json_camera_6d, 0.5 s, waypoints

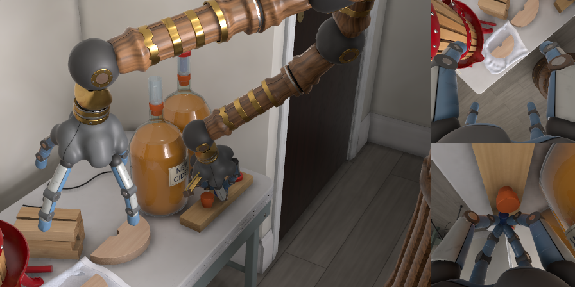R 20 118 1746, 22 48 85, -17 -84 52, 13, tips 0 -23 177, 23 2 177, 2 9 176, -8 -2 177. L -243 85 1134, -19 74 64, 50 -49 71, 195, tips 0 110 179, 110 0 179, 0 -110 179, -110 0 179. Camera 1084, 1 -85 -52
{"right": {"position": [0.020, 0.118, 1.746], "rotation": [-0.961, 0.256, 0.104, -0.166, -0.837, 0.521], "gripper": 0.013, "thumb": [0.000, -0.023, 0.177], "index": [0.023, 0.002, 0.177], "middle": [0.002, 0.009, 0.176], "ring": [-0.008, -0.002, 0.177]}, "left": {"position": [-0.243, 0.085, 1.134], "rotation": [-0.844, -0.454, 0.284, 0.503, -0.489, 0.713], "gripper": 0.195, "thumb": [0.000, 0.110, 0.179], "index": [0.110, 0.000, 0.179], "middle": [0.000, -0.110, 0.179], "ring": [-0.110, 0.000, 0.179]}}

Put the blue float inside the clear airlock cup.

{"right": {"position": [0.035, 0.095, 1.734], "rotation": [-0.993, -0.042, 0.112, 0.094, -0.853, 0.514], "gripper": 0.000, "thumb": [0.000, -0.019, 0.175], "index": [0.016, 0.000, 0.174], "middle": [0.000, 0.001, 0.172], "ring": [0.000, 0.000, 0.173]}, "left": {"position": [-0.243, 0.085, 1.134], "rotation": [-0.844, -0.455, 0.284, 0.502, -0.488, 0.713], "gripper": 0.195, "thumb": [0.000, 0.110, 0.179], "index": [0.110, 0.000, 0.179], "middle": [0.000, -0.110, 0.179], "ring": [-0.110, 0.000, 0.179]}}
